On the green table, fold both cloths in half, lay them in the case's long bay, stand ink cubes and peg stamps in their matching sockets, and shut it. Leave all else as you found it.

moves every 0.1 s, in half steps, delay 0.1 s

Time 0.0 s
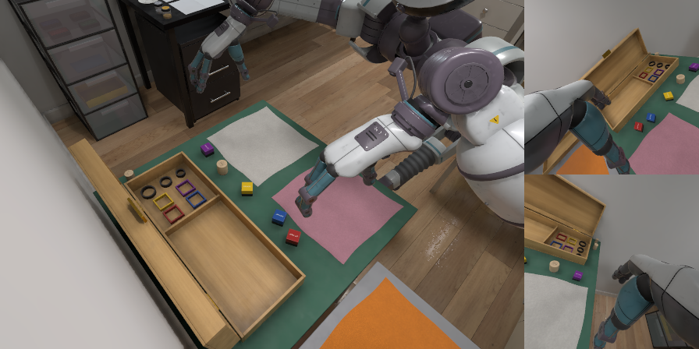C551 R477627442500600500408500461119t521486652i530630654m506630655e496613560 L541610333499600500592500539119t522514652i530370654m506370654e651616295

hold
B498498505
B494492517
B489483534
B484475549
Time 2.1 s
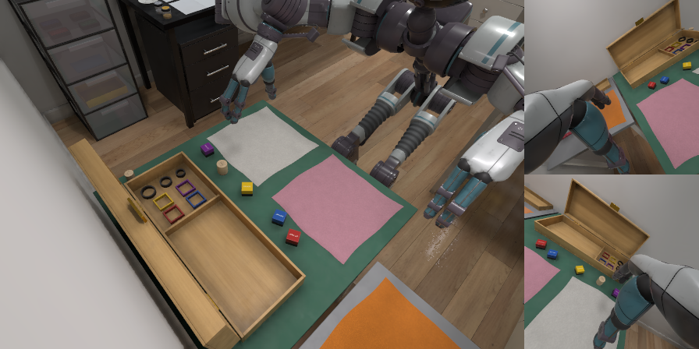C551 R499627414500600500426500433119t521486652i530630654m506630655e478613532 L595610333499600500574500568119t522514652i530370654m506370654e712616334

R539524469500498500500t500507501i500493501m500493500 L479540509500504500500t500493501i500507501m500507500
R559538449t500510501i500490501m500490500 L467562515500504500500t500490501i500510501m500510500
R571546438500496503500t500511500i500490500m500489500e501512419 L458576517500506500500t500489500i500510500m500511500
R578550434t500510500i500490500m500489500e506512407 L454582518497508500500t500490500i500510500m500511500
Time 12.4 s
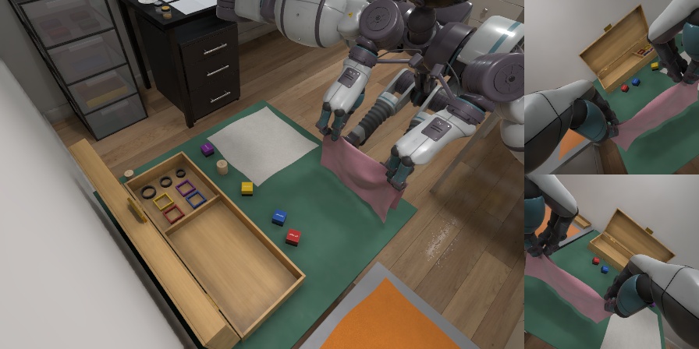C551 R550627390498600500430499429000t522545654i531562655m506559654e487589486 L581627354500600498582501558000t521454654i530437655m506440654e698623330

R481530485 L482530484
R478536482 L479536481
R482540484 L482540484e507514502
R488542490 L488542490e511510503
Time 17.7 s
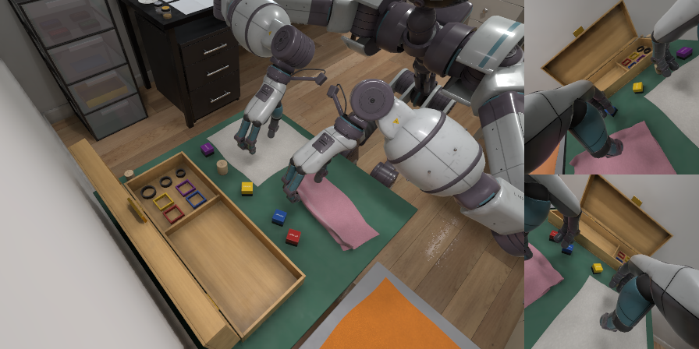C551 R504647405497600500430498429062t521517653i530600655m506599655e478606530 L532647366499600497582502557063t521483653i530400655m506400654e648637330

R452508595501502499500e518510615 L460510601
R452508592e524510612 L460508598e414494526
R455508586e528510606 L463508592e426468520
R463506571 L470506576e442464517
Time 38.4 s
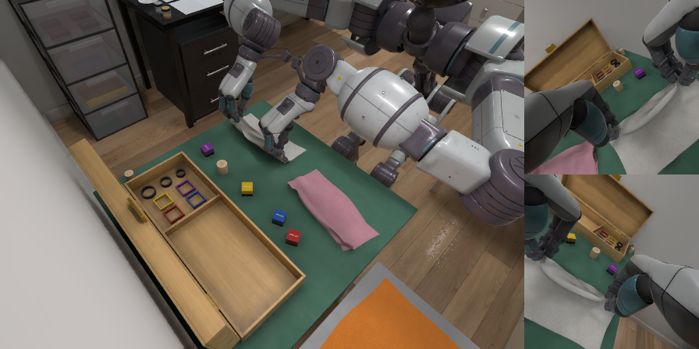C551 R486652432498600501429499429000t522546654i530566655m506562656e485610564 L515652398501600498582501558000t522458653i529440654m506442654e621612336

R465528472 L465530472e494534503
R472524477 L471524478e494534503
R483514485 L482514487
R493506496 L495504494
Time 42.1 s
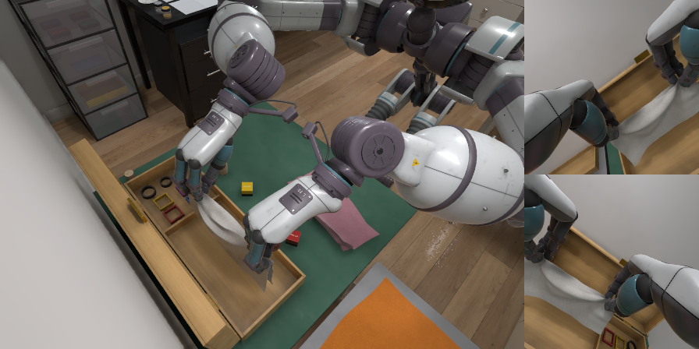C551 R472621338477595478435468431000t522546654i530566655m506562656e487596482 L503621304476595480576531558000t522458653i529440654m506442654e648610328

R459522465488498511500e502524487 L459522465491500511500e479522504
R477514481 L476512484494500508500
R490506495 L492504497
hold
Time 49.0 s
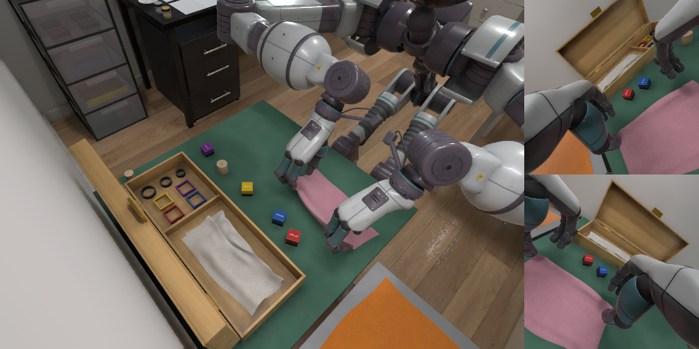C551 R531650373498600500421499439042t521527653i530589655m506589654e486602483 L554650331500600498589501546042t521473653i530411655m506411654e690619328

R499546501 L510546510500498500500e514510503
R499544501499500501500 L508544509e514508503
R499536501 L505538506
R499528501 L503528503
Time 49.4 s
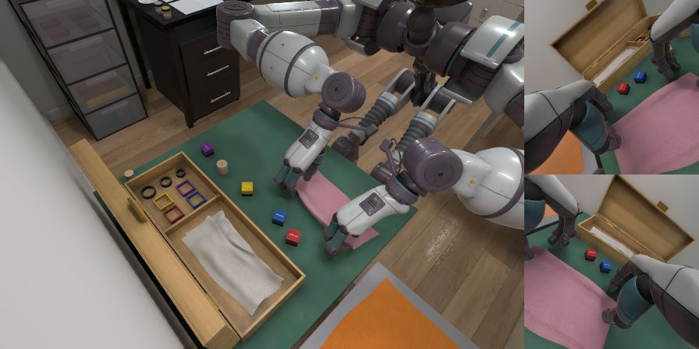C551 R531658373498600500421499439042t521527653i530589655m506589654e486607483 L555658333499600498588502547042t521473653i530411655m506411654e692621328

R500516500 L500516500
Re500496500
hold
hold
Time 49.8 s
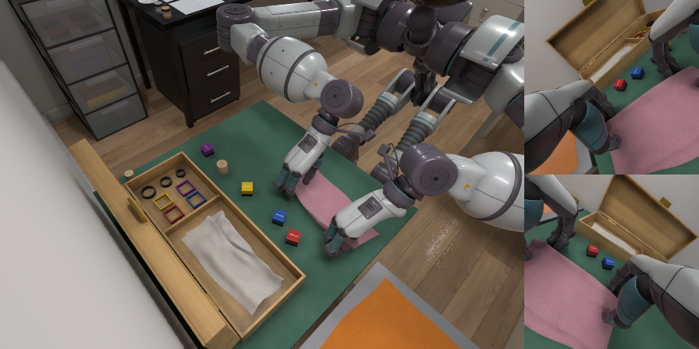C551 R531661373498600500421498439041t521527653i530589655m506589654e485608483 L556661333500600498588501547042t521473653i530411655m506411654e693622328

hold
R497502500t500502500i500498500m500499500 L500504497t500499500i500501500m500501500
Rt500506500i500494500m500495500 Lt500495500i500505500m500504500
L502504496
Ri500494500m500495500 L500504497i500505500m500504500
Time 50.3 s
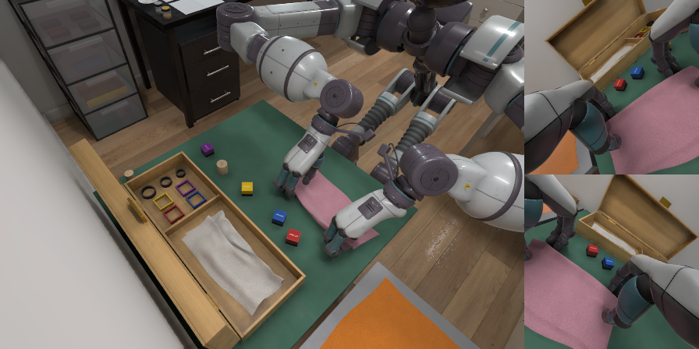C551 R531661374498600500421498439039t521528653i530587655m506588654e485608483 L556661333500600498588501547040t521473653i530413655m506412654e693622328

R497504500t500505500i500494500m500495500 Lt500495500i500505500m500504500
Rt500505500i500494500m500495500 Li500505500m500504500
Rt500505500i500494500m500495500 Lt500495500i500505500m500504500
Rt500506500i500494500m500495500 Lt500494500i500505500m500504501
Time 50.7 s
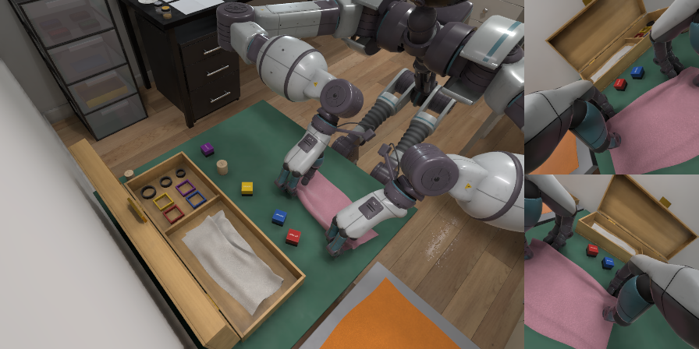C551 R531661374498600500421498439028t521532654i530579655m506581654e485608483 L556661333500600498588501547032t522470654i530419655m506417654e693622329

Rt500507500i500494500m500495500 Lt500498500i500505500m500504501
Rt500504499i500493499m500495500 Li500505500m500505500
Rt500502499i500493499m500495500 Li500505500m500506500
Ri500494500m500495500 Li500505500m500506500
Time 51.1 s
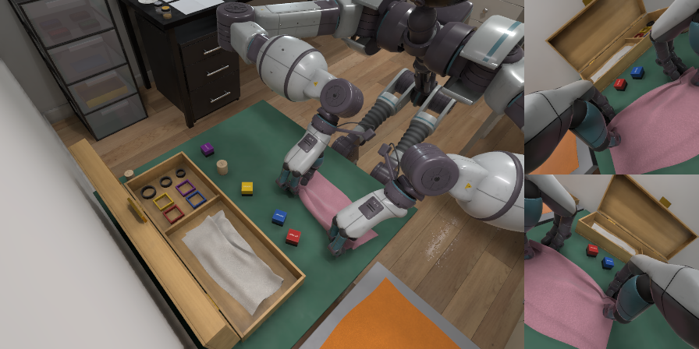C551 R531661374498600500421498439018t521535654i530572655m506575655e485608483 L556661333500600498588501547025t521469654i530425655m506422655e693622329

Ri500495500m500495500 Li500506500m500505500
R499502499i500495500m500495500 Li500506500m500506500
Ri500494499m500495500 Li500506500m500506500
Rm500495500 Li500506499m500506499
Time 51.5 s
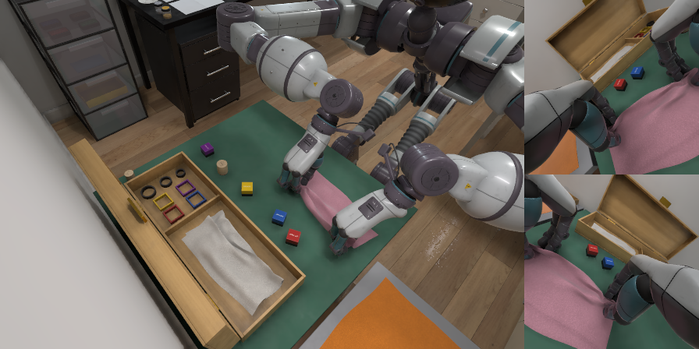C551 R531661374498600500421498439012t522535653i530565655m506569655e485608483 L556661333500600498588501547019t521469654i530432655m506429655e693622328

Rm500495500 Li500506499m500506499
Rt500503500i500499500m500497500 Lm500506499
Rt500507499i499498499m500499499 L499504499m500505500
Rt501511498i499495498m500498498 Lt500491499m501500500
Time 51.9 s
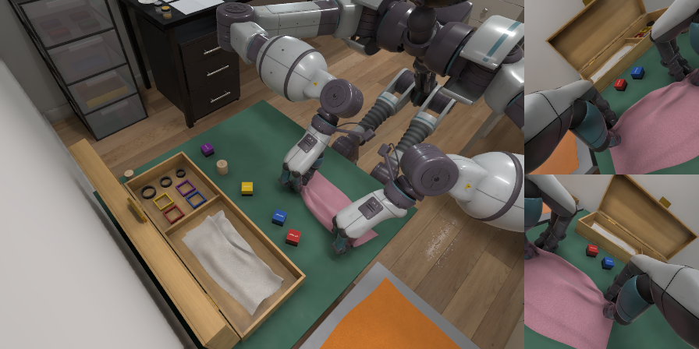C551 R531661374498600500421498439007t521535654i530562655m506563655e485608483 L556661333500600498588501547012t521469654i530438654m506436654e693622328

Rt501514497i499493497m500497498 Lt500487498i500504499m500500499
Lt501484497i499506498m500502499
R499500499 L500502497t501487497m500503499
R500496500 L500498497i500505498
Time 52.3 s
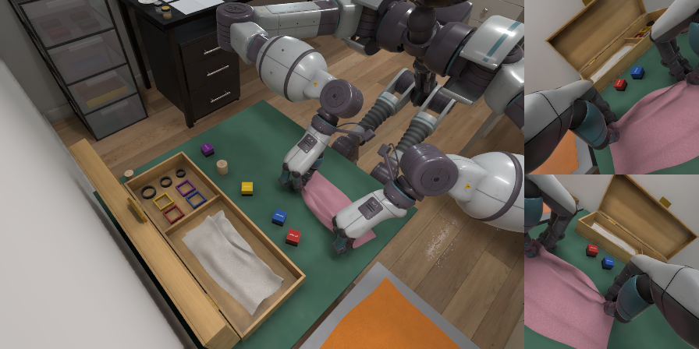C551 R531662374498600500421498439000t522540653i529560654m506562653e485608483 L556661333500600498588501547001t522461653i530441654m506438654e693622329

R500484500i500494498 L500486500t501491498m500503499
R501470501 L501470501
R506452503m500498500 L505450506
R511442506e504466496 L510440507t500491498
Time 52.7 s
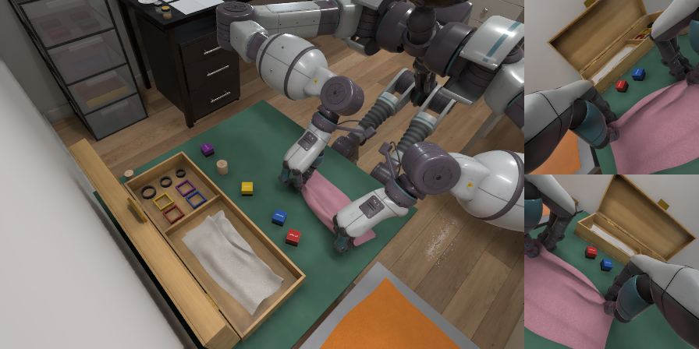C551 R530658374498600500421498439000t522541653i530560654m506561653e485607484 L556658333499600498588502547000t522459653i530440654m506440653e693621328

R511442506t501510498e504462496 L508442509e497474500
R508454503e503470500 L507454504
R504474502 L503474503m501502500
Rt501510497m501498499
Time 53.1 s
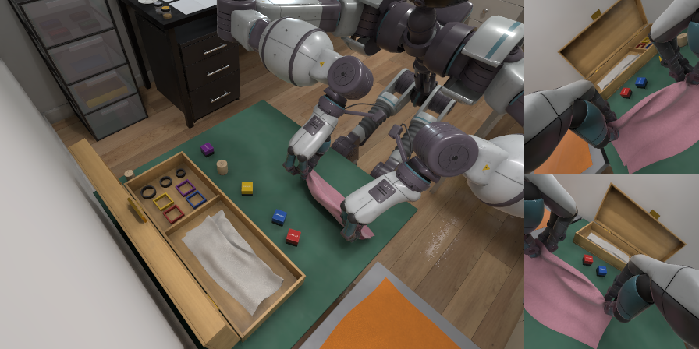C551 R533647375498600500421498439000t522541653i530560654m506561654e486600483 L558647334499600498588502547000t522459653i531439654m506441653e693617328

hold
Rm500497499
hold
hold
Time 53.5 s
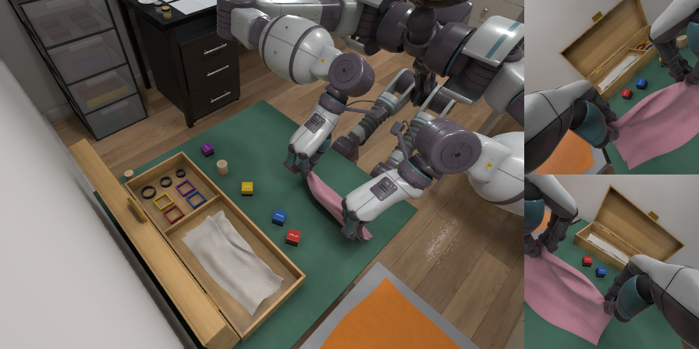C551 R533646375498600500421498439000t522541653i530561654m506561654e486600483 L558646334499600498588502547000t522459653i531440654m506441654e693617328

R500500500 L500498500
R500500500 L500498500
hold
hold
R500472503500498500500 L504472504
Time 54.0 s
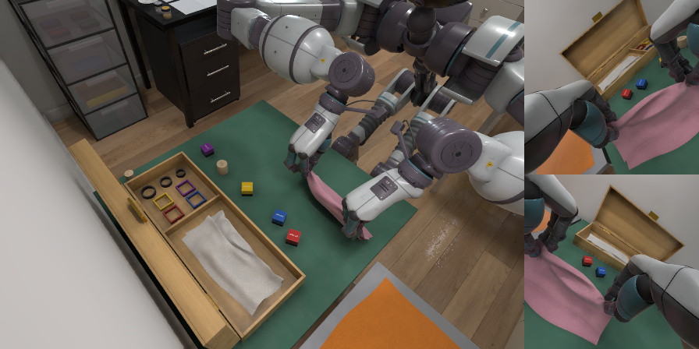C551 R533646375498600500421498439000t522541653i530560654m505560654e486600483 L558646335499600498588502547000t522459653i531440654m506441654e693617328

R498444504 L504444507500498500500
R494416503500496500500e502456511 L503416509500496500500
R484410498501494499500e504452513 L494410505500494500500
R457422483501492499500 L468424489500492500500
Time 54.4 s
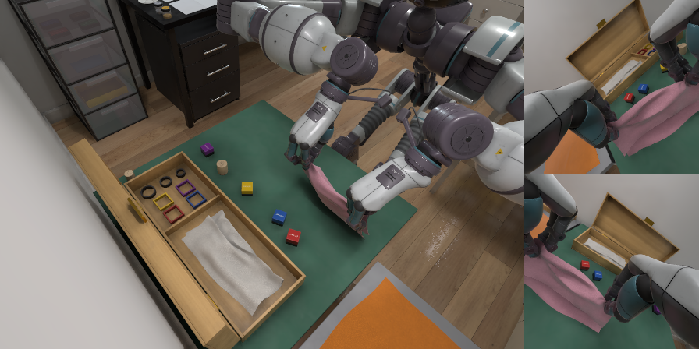C551 R532637375498600500422498438000t522541653i530560654m505560654e486595484 L558636336499600498588502548000t522458653i531440654m506441654e691614328

R429448465501492499500 L438448476501492499500
R407474451500492500500 L418474462500492497500e413480492
R400488446500492500500e497504506 L409486456499492499500e412484495
R400490449499492501500e500506500 L411490455499492501500e415490498
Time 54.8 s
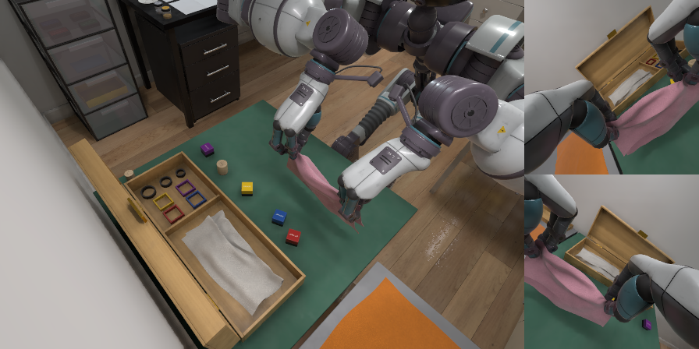C551 R520624369498600501426499433000t522541653i530560654m505560654e486591486 L548624332500600499585501553000t521458653i531440654m506441654e678608326

R401488450499492501500e500506497 L412490456499492501500e414488502
R401488448499492501500e502510490 L411488455499492501500
R401496448497494500500e503510486 L412492456499492501500
R412514451497494500500e503514483 L421514457
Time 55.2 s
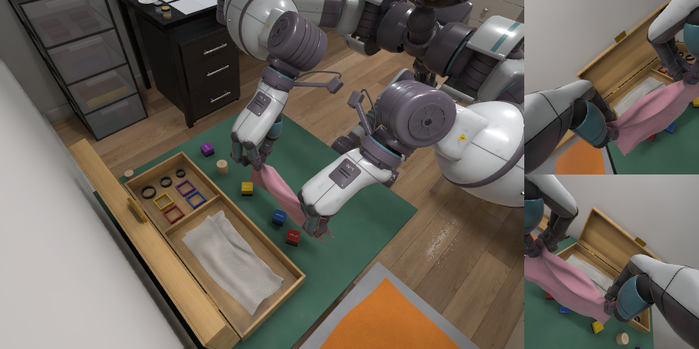C551 R499621359498600502430500429000t522541653i530560654m505560654e487592485 L530621323500600499582500558000t521458653i531440654m506441654e660605327

R426536457497496503500 L435536460496496501500
R450556465 L453558468
R467566474 L468566475497498503500
R479570478494500505500 L479570478496500507500
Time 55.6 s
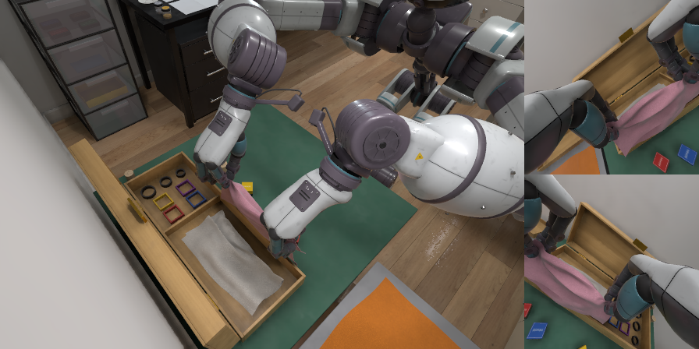C551 R484627350498600501432500427000t522541653i530560654m505560654e488596481 L516627315501600499580500560000t521458653i531440654m506441654e647607328

R481566480491498508500e493534507 L481566480491500511500e511534498
R477560478487498512500 L477560478488500514500
R470550474483500514500 L471552472487500518500
R467550471481500515500 L468550469485500519500
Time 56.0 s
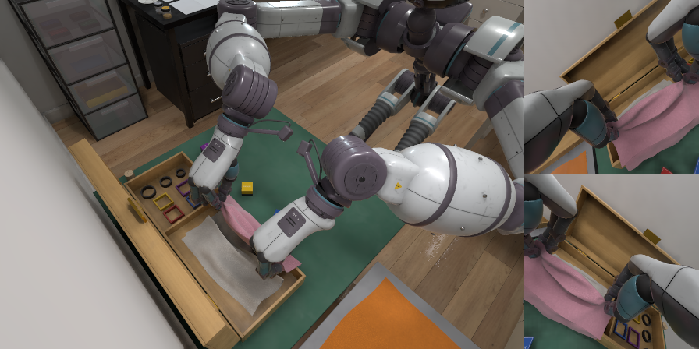C551 R479640345493600496433492427000t522541653i530561654m505560654e487603481 L511640310495600494580508560000t521458653i531440654m506441654e647614328

R466550469483500516500 L468550467485500519500
R468548472484500515500 L468548469487500518500
R470540474484500512500e500528500 L471542472488500517500e500530503
R472534477487500510500 L474536478491500514500e497524503
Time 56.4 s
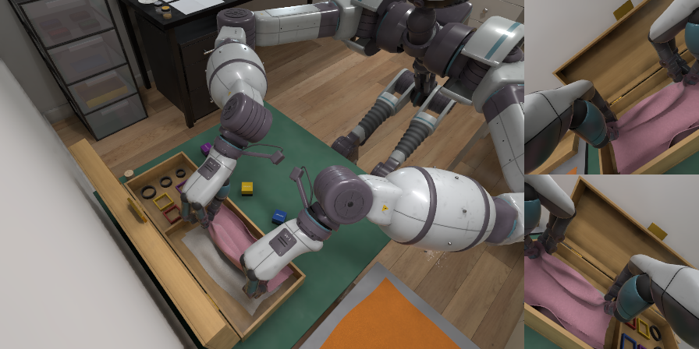C551 R471650338483597485434477428000t522541653i530561654m505560654e486611481 L503650303483597485578523559000t521458653i531440654m506441654e648622328

R478526480490500510500 L478528480491500511500e497520503
R488520487 L488518487
R495508494497500503500
R500498500
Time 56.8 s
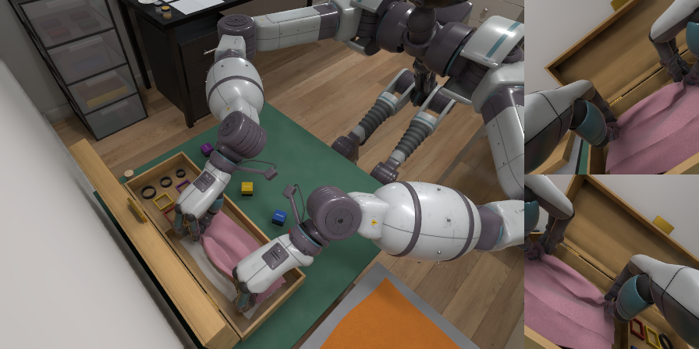C551 R467656334477595479436469430000t522541653i530561654m505560654e486615480 L498656299476595480576531557000t521458653i531440654m506441654e647626329

R501496501499500501500 L501500501499500501500
hold
R500502500
hold
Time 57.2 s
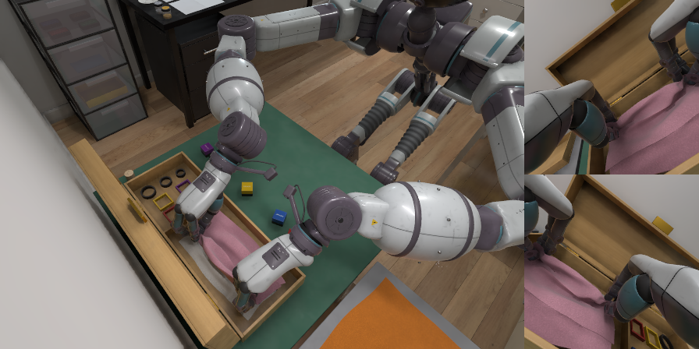C551 R467656334477595478436468430000t522541653i530561654m505560654e486616480 L499656299475595479576532557000t521458653i531440654m506441654e647626329

hold
hold
R500492500i500495498m501500499 L500494500i499505498m500500499
R500484500t500504499i500504501m500508501 L500484500t501498499i499496500m499492500
R500462500t500496500i500516501m500515500 L500460500t500504500i499484501m499485500
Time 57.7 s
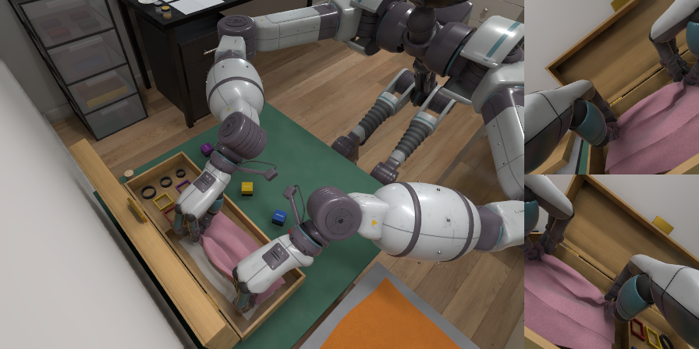C551 R467656334477595478436468430000t522541653i530561654m506560654e486616480 L498656299475595479576532557000t521458653i530439654m506441654e647626329

R505444506t500493501i500519501m500515500 L505442506t500507501i500481501m500481501
R529438528t500492501i500519501m500514501e492464521 L530436526t500508501i500482500m500484501e524470494
R554450551500502500500i500508499e486468538 L557446548i500492500e551474490
R565462563501506499500i500502499m500504500e486476541 L582458555501500499500t500502500e572482489
